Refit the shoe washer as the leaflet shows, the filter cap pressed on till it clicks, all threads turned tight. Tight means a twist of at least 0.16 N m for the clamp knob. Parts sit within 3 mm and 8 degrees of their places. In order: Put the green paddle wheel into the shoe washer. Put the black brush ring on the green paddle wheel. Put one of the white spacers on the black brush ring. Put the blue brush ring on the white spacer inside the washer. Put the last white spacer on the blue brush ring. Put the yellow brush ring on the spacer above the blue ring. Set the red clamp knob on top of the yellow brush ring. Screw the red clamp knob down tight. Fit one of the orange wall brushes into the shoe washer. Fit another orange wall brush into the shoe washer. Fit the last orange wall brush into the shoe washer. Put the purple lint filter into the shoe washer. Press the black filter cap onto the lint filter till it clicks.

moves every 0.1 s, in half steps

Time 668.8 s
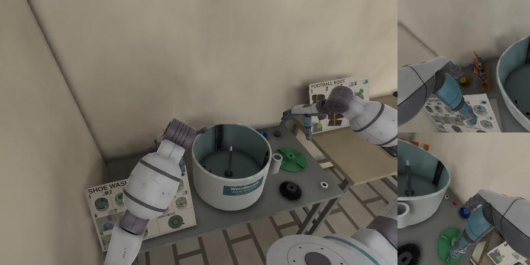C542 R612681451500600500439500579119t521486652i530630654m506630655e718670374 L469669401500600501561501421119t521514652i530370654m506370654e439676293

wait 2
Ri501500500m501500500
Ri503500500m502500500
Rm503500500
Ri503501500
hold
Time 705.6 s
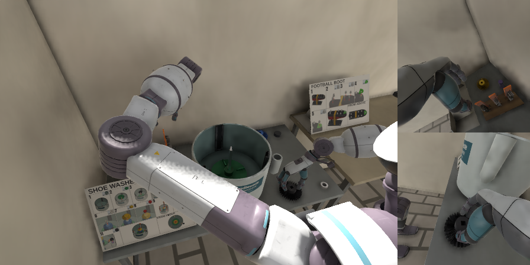C542 R612742413498595470400499505051t521523653i534592655m510595655e739648402 L459652444500600500597500525063t522484654i534401655m509401655e455592341

Rt500499500i500495500m499495500
Ri500495500m499495500
Ri500495500m500495500
Ri500495500m500495500
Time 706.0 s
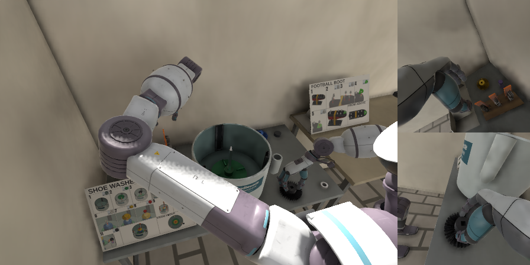C542 R612743413497595470400499505046t521522653i534586655m509591654e739648402 L459652444500600500597500525063t522484654i534401655m509401655e455592341

Ri500499500m500496500
Rm500496501
Rm500496501
Rm499496501
Rm499495500
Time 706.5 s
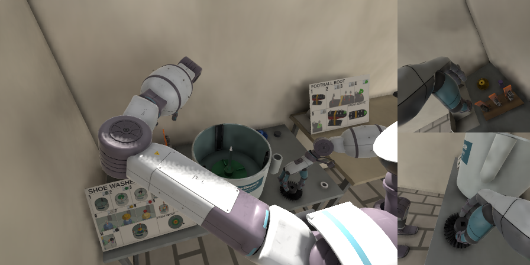C542 R612742413498595470400499505044t521521653i534585655m509585654e739648402 L459652444500600500597500525063t522484654i534401655m509401655e455592341

Rm499495500
Rt501509499i499496499m500498499
Rt501516498i499493499m500497499
Rt501522496i499491498m500494498
hold
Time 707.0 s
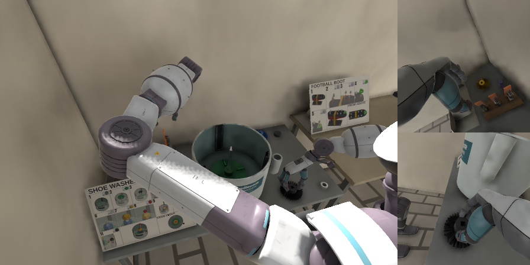C542 R613743412498595470400499505041t522523653i534584655m509584654e739648402 L459652444500600500597500525063t522484654i534401655m509401655e455592341

R503484500i499491498m499492498e501488501
R503448500e510470498
R499412501e518456495
R499390501t501517497e518456492
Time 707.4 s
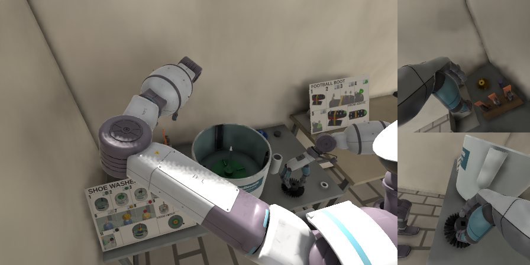C542 R613733413498595470400500505040t521524653i534584655m509584654e741643402 L459652444500600500597500525063t522484654i534401655m509401655e455592341

R500386500t501519497e521456489
R500384500500502500500e519456488
R497384500e514458491
R496386502499502499500e510458495
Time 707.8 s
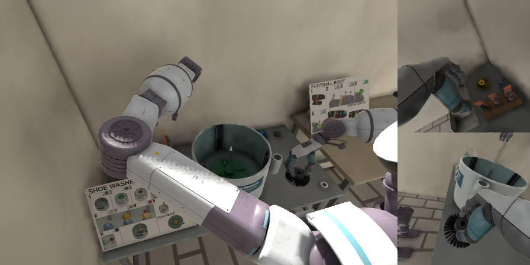C542 R613710412498596471400500506040t521524653i534584655m509584654e745634399 L459652444500600500597500525063t522484654i534401655m509401655e455592341

R492384503e507458498
R487386505499502499500e499462504
R478388506e492464512
R469392507497502500500e481462520
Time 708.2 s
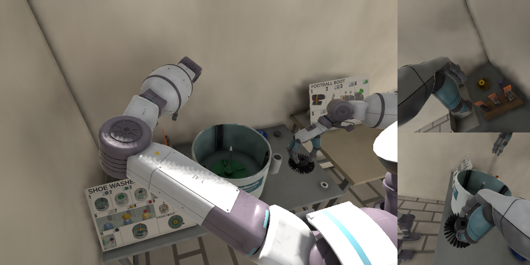C542 R610687413498596471400500507040t521524653i534584655m509584654e745626400 L459652444500600500597500525063t522484654i534401655m509401655e455592341

R454398511e466462534
R438410516e448466547
R419432520500502500500e430468558
R402460526e414474565
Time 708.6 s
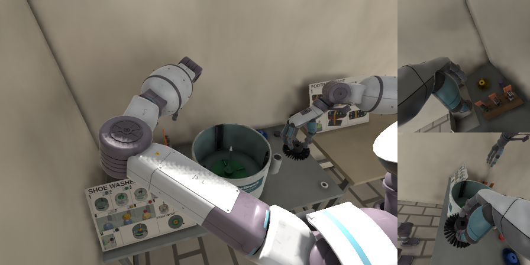C542 R598668416498595470400500508040t521524653i534584655m509584654e735618408 L459652444500600500597500525063t522484654i534401655m509401655e455592341

R392484525500502500500e400484568
R388498526e402492564
R386498528501502501500e400490557
R389502528e397492552
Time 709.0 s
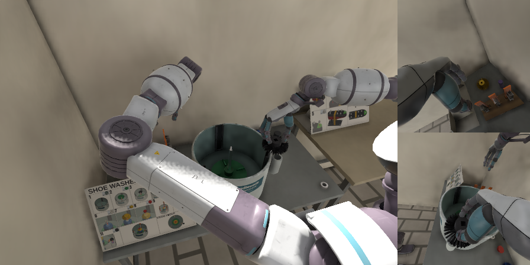C542 R579666421498595469400501509040t521524653i534584655m509584654e714615422 L459652444500600500597500525063t522484654i534401655m509401655e455592341

R391500526501502501500e398492544
R389502528501502501500t500518496i498490497e398494539
R388504526e394498535
R388508526501504501500e393500529
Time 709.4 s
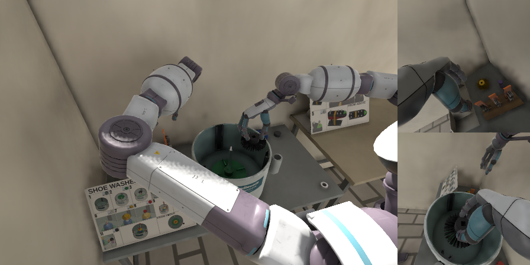C542 R553666427498595469400501510040t521524653i533584654m508584654e692614430 L459652444500600500597500525063t522484654i534401655m509401655e455592341

R398518525e399506523
R416528523e420512515
R445542515
R473542508
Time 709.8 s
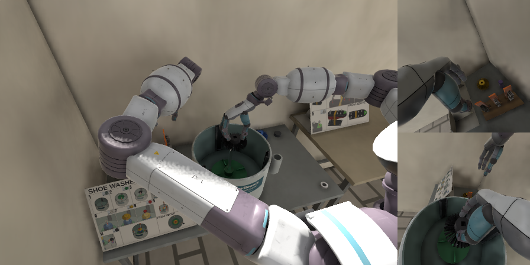C542 R535671431498595469401501511040t521524653i533584654m508584654e675616434 L458652444500600500597500525063t522484654i534401655m509401655e455592341

R494534503
hold
hold
hold
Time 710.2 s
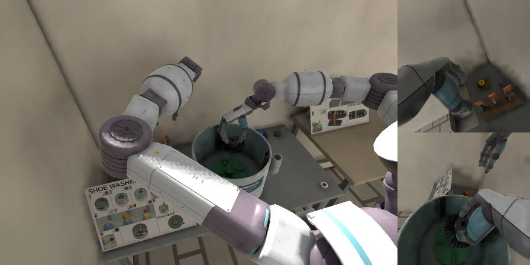C542 R535675432497595470401500511040t521524653i533584654m508584654e674619434 L459652444500600500597500525063t522484654i534401655m509401655e455592341

hold
hold
hold
hold
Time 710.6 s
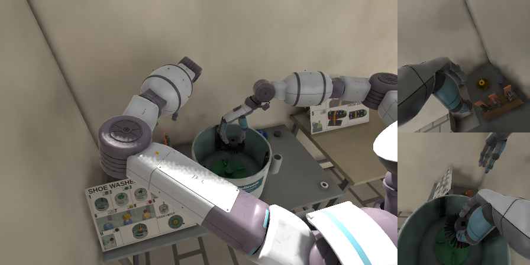C542 R535675432497595470401500512040t521524653i533584654m508584654e674619434 L459652444500600500597500525063t522484654i534401655m509401655e455592341

R497500500504500504500
R493500499509498508500
R494500497509498508500
R499500499
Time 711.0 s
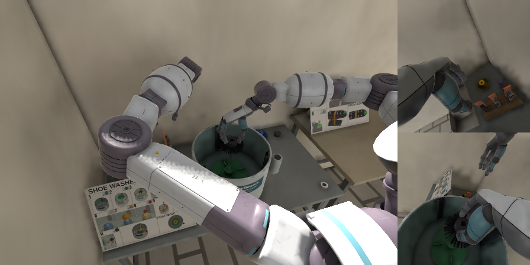C542 R534675432493596474401496511040t521524653i533584654m508584654e675619434 L459652444500600500597500525063t522484654i534401655m509401655e455592341

R500506500
R500510500
R500512500
R500510500e500498500
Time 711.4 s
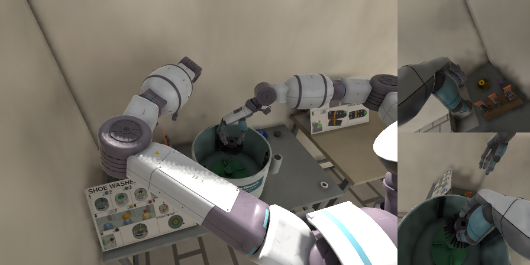C542 R534677432493596474401495511040t521524653i533584654m508584654e676621434 L459652444500600500597500525063t522484654i534401655m509401655e455592341

R500512500
R500512500
R500512500
R500510500
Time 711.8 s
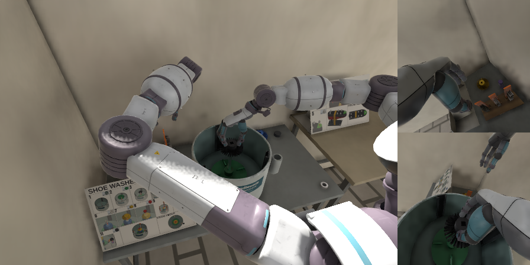C542 R534680432493596474401495511040t521524653i533584654m508584654e676621434 L459652444500600500597500525063t522484654i534401655m509401655e455592341

R500510500
R500512500
R500512500
R500510500
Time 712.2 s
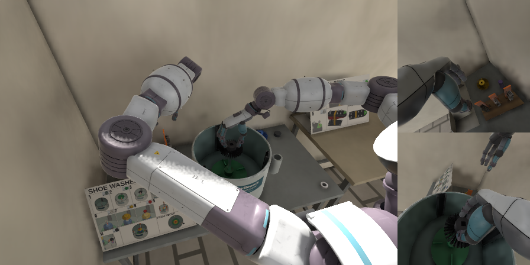C542 R534682432493596474401495511040t521524653i533584654m508584654e675623434 L459652444500600500597500525063t522484654i534401655m509401655e455592341

hold
hold
hold
R500528497
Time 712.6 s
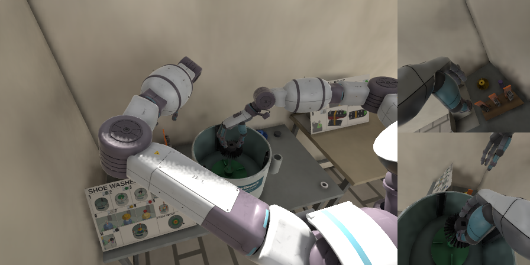C542 R534683432493596474401495511040t521524653i533584654m508584654e675623434 L459652444500600500597500525063t522484654i534401655m509401655e455592341

R499556499e497524500
R500578500e494536500
R500578500e496540499
R501584499e493544499
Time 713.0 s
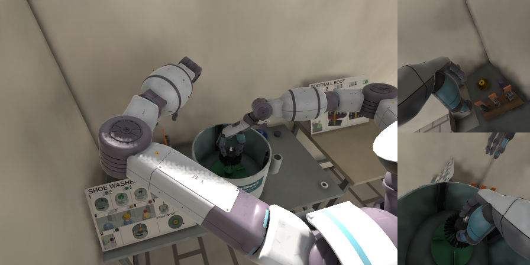C542 R534696432493596474401496511040t520524653i533583654m508584654e674630434 L459652444500600500597500525063t522484654i534401655m509401655e455592341

R500580500e494542497
R500578500e491540497
R499568499e493536496
R501556499e494528497
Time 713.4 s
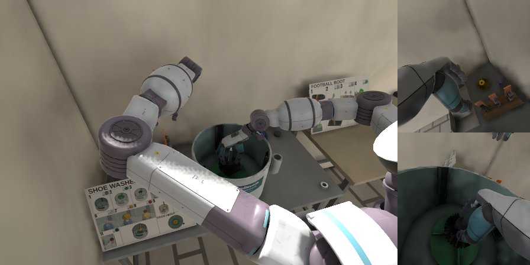C542 R533712432493596474401496511040t520523653i533583654m508584654e673638434 L459652444500600500597500525063t522484654i534401655m509401655e455592341

R501542499500500500500e497524497
R500522500e499512499
R499506499
hold
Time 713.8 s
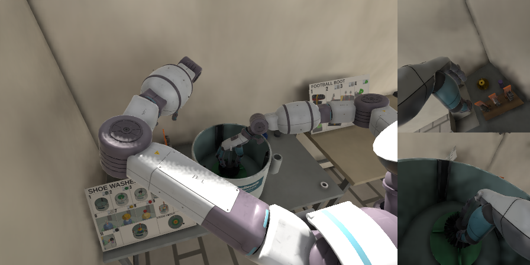C542 R533718432493596474401496511040t520523653i533583654m508584654e672641433 L459652444500600500597500525063t522484654i534401655m509401655e455592341

hold
R500502500t500514498i499493498m501494498
Rt500505500i500498500m500498500
R501498499t500499500i500501500m499500500
R501488499m499501500
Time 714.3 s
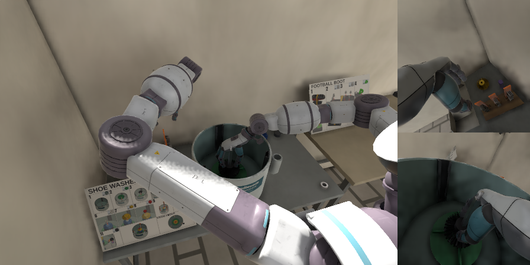C542 R533718432493596474401496511042t520522653i534584655m508585655e672641433 L459652444500600500597500525063t522484654i534401655m509401655e455592341

R500458500i500501500
R499424499t500499500i500501500m501501500e506454505
R500396500t500497500i500503500m501503500e509440505
R501388501t501495500i500510500m501510500e510438504
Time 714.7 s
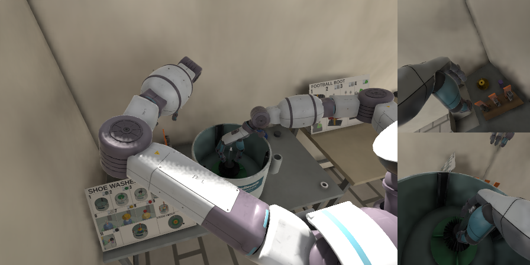C542 R533705432493596474401495511045t520521653i533586655m509587654e674634434 L459652444500600500597500525063t522484654i534401655m509401655e455592341

R500384500t501495500i500511500m500510500e509440503
R503386500t501498500e510442501
R520396499t501501500m500503500e521446498
R542410496501496499500
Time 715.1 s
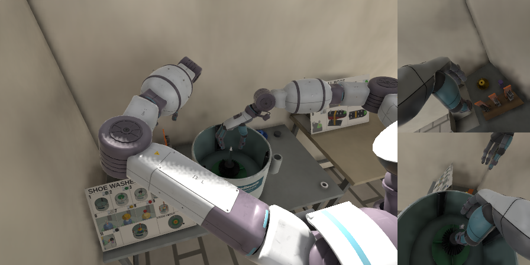C542 R535682431493596474401495511059t521517653i533597655m509596655e677622434 L459652444500600500597500525063t522484654i534401655m509401655e455592341

R578440493503494497500t500502500
R601466488504494498500e594484478
R616488490504494498500e602494472
R617494489504492498500e605498467
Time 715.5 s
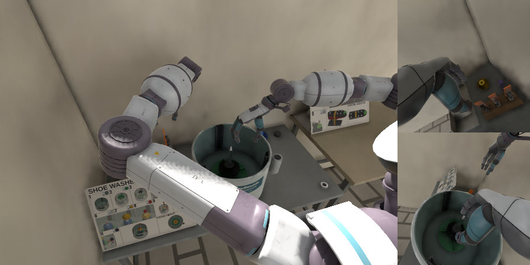C542 R553673429494597478400496507058t521519653i533597655m509597655e694617430 L459652444500600500597500525063t522484654i534401655m509401655e455592341

R617502489503492497500e603506463
R616504490504492498500e603506457
R617508489503492497500e599510453
R617508489504492496500e599510447
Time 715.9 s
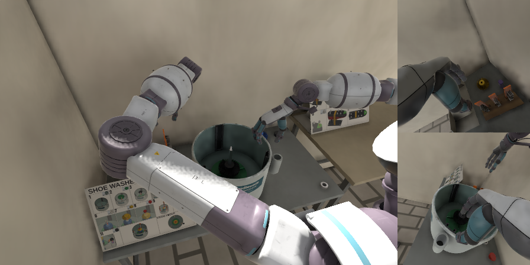C542 R577673427496598481400496501058t521519653i533597655m509597655e716618421 L459652444500600500597500525063t522484654i534401655m509401655e455592341

R616510488506492497500e596510442
R616514488504492498500e595512436
R617520489503492497500e591514432
R616524490503492497500e587514428
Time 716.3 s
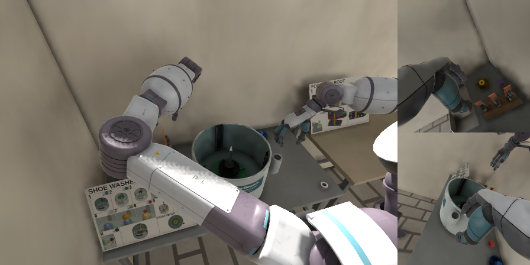C542 R598675425497599485400497497058t521519653i533597655m509597655e736621408 L459652444500600500597500525063t522484654i534401655m509401655e455592341

R614528489504492498500e584514422
R613536488504492498500e577516421
R611542489506492497500e574512418
R609548489506492497500
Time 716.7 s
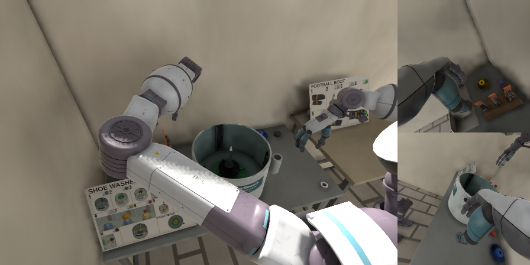C542 R623682422498599489400497490058t521519653i533597655m509597655e753623391 L459652444500600500597500525063t522484654i534401655m509401655e455592341

R603558489504492498500
R597566490503492497500
R589576490503492497500
R582582492504492498500
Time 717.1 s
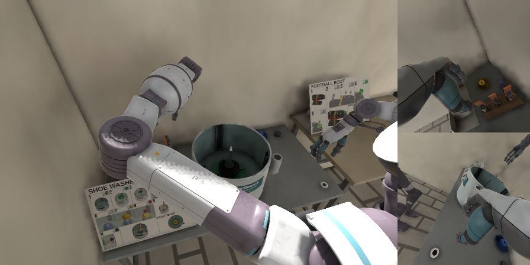C542 R643695420500600492401498485058t521519653i533597655m509597655e763627376 L459652444500600500597500525063t522484654i534401655m509401655e455592341

R570590492506492500500
R561598494507492498500
R546606494506492497500
R535608495504492498500e500510500
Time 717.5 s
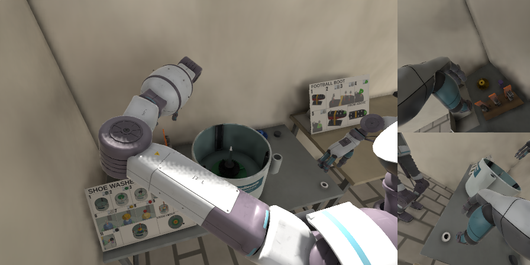C542 R656715419500600496402499479058t521519653i533597655m509597655e767630368 L459652444500600500597500525063t522484654i534401655m509401655e455592341

R523604496506494500500
R513594498506494500500
R506576497
R503554500503498500500
